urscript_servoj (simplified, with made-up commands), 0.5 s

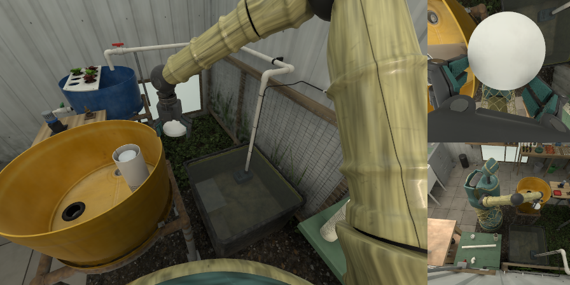R joints 132 9 46 98 134 58 -111, 717 66 1050, 1 0 -100, -19 -98 0, 109. Torso joints 639. Base. Head -9 41. Camera 134 -12 1495, 74 -11 -66, -15 -99 0
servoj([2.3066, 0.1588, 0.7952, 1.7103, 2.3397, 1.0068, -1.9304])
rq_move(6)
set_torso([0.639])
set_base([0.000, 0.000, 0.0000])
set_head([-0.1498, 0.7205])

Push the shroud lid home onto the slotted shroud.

servoj([2.3072, 0.1649, 0.7937, 1.7142, 2.3367, 1.0039, -1.9318])
rq_move(27)
set_base([0.000, 0.000, 0.0987])
set_head([-0.1484, 0.7208])
